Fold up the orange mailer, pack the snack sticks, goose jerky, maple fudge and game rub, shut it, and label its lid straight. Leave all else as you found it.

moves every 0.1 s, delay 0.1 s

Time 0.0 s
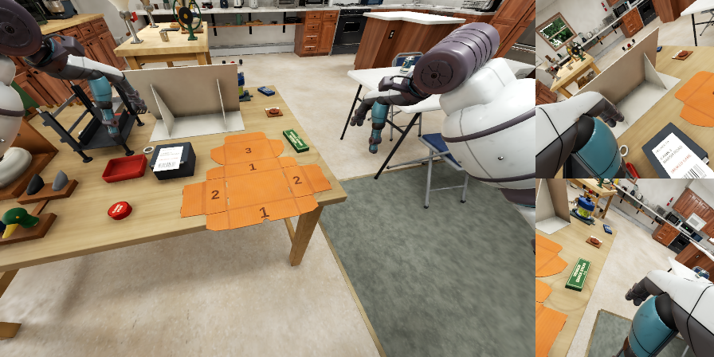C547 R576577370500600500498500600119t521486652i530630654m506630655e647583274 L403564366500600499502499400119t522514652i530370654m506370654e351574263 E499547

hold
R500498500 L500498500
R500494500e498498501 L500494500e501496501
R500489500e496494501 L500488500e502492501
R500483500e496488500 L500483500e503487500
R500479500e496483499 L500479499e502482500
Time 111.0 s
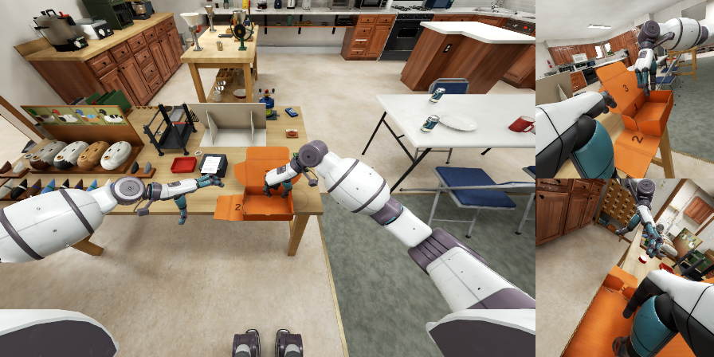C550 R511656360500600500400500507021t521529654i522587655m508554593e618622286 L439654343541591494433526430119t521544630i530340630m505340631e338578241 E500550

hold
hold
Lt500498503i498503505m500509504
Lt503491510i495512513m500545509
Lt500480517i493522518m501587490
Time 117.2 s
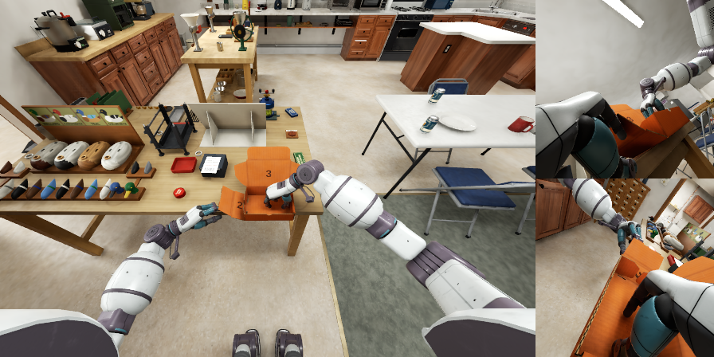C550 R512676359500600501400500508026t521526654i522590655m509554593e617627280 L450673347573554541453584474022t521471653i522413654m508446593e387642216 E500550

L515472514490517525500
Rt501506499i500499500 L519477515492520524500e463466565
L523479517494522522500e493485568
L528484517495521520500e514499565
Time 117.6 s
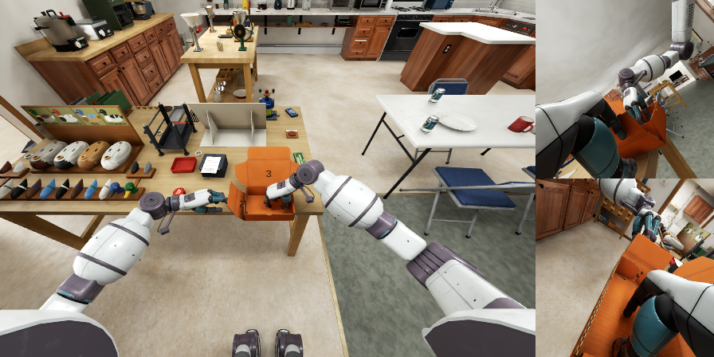C550 R512676358499600501400499508022t521529653i522589655m509554593e617627280 L456663351557580516422560480022t521471653i522413654m508446593e371628239 E500550

Ri500499500 L534490514496518517500i500499501e520501559
L534491509498514514500
Rt501503500i500498500 L528486505499508511500
L525485502499503511500
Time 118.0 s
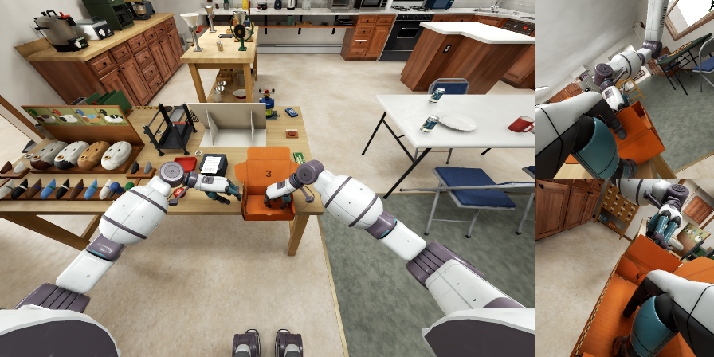C550 R511676358499600501400499508021t522530653i522589655m509554593e616627280 L468659354540592501408540498022t521471653i523413655m508446593e376628259 E500550

Ri500497500 L528491501499500514500
Rt500502500 L529502501500500520500i499496500
L524512501500500525500i499494500
L517517502500500528500i498493500
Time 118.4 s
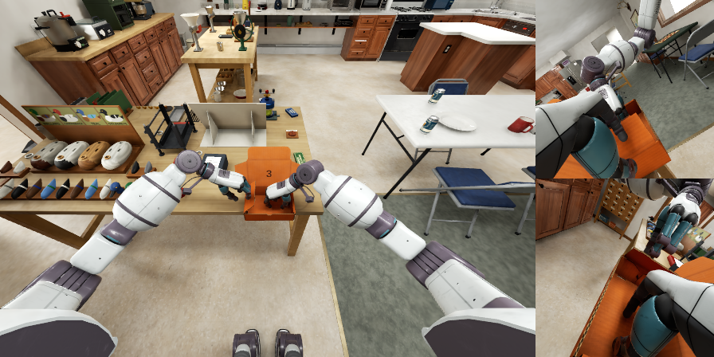C550 R511676359499600501400499508021t521529653i522588655m509554593e617627280 L478657355518598500402518499020t521471653i523417654m508446593e380624271 E500550

Ri500497500 L513520502500499528500i498493501
L511519502500499525500
L508520501500500522500
Rt500501499 L504519501500500519500
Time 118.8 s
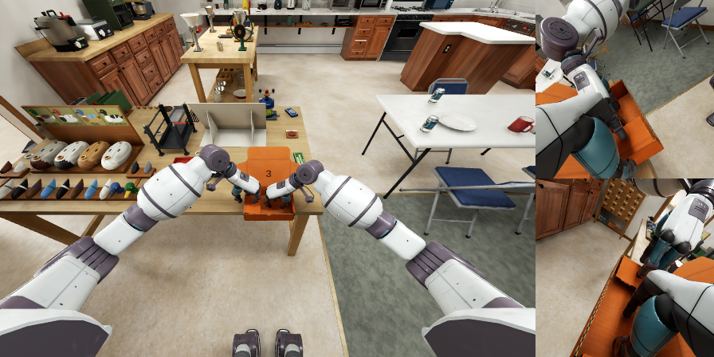C550 R511676359499600501400499508021t521530653i522588655m509554593e617628280 L481665355482598500402482498023t521471653i522411655m508446593e387622284 E500550

Ri500496499 L500519501500500516500
L498516501500500513500
L497512501500500509500i500501499
L497508501500500506500i500502499
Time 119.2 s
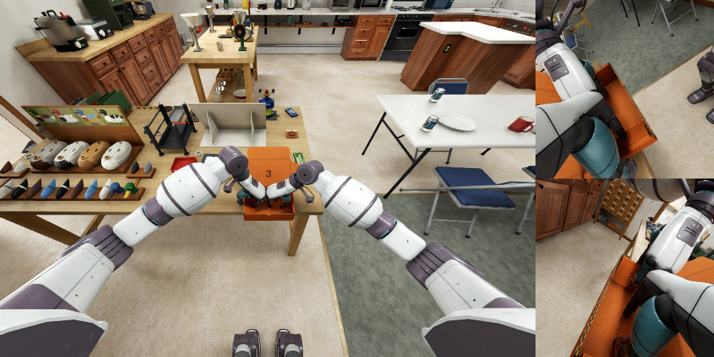C550 R511676359499600501400499508021t521529653i522588655m509554593e617628280 L480670355463593500407463499024t521471653i522409655m508446593e391622288 E500550

L497509501499500505500i500502499
Rt501501501i501495500 L497507501499500504500i500502500
Li500502500
Rt501500501 Li500503500
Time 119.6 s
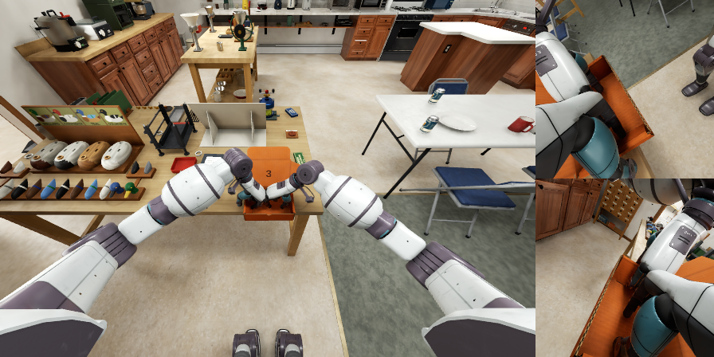C550 R511676359499600500400499508021t521530653i522589655m509554593e616628280 L479673355457590500410457499023t521471653i522410654m508446593e393622289 E500550

Ri500494499 Lm501499500
Li500504500
R502510499t500499500i500494499 Lt500499500i500500501
R503506499 Lt500496500i500499500
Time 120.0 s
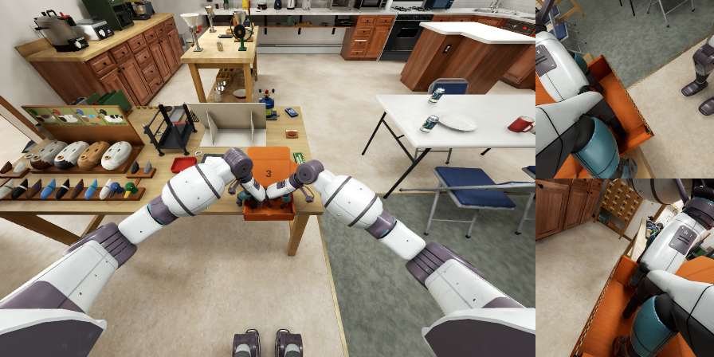C550 R511676359499600500400499508019t522531653i522587655m509554593e616628280 L479673355457590500410457499023t521471653i522411655m509445593e393622289 E500550

R506502499t500498501 Lm499500500
R511494499t500497501 L498503501t500496500
R514484500 Lt500497500i500499500
R512470500t500498500i500502500 L499501500500500501500t500497500
